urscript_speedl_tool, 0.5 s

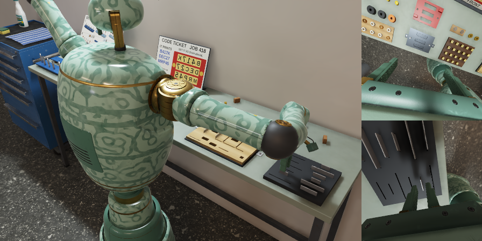R 344 756 867, 0 100 0, -66 0 -75, 20. L -356 458 1497, 0 100 0, 83 0 -56, 110. Base. Camera 1692, -2 54 84, 100 3 0

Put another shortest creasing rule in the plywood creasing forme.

speedl(in_tool([0.001, 0.001, 0.037, 0.01, 0.00, 0.00]), a=5) # right
rq_move(209) # right
speedl(in_tool([0.000, 0.000, 0.000, 0.00, 0.00, 0.00]), a=5) # left
rq_move(0) # left
set_base([0.000, 0.000, 0.000])
